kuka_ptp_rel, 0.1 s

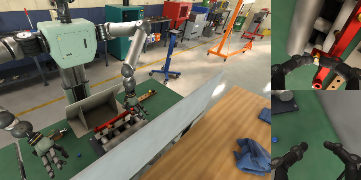R joints 81 76 -117 109 -8 -7 125, 578 -315 141, 64 39 -66, 77 -38 51, 30, tips 0 -25 144, 23 102 129, 0 23 146, -23 101 131. L joints 109 18 -135 101 -49 4 -172, 547 139 142, 12 4 -99, -94 -31 -12, 8, tips 0 14 128, 23 -103 129, 0 -11 130, -23 -104 128. Torso joints 872. Base. Camera 1022 -284 833, -58 54 -61, 65 76 5

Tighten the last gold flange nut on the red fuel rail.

R: PTP_REL {A1 -0.01, A2 -0.01, A3 0.00, A4 -0.05, A5 0.01, A6 0.05, A7 0.00}
R: GRIP(30.6)
L: GRIP(9.4)
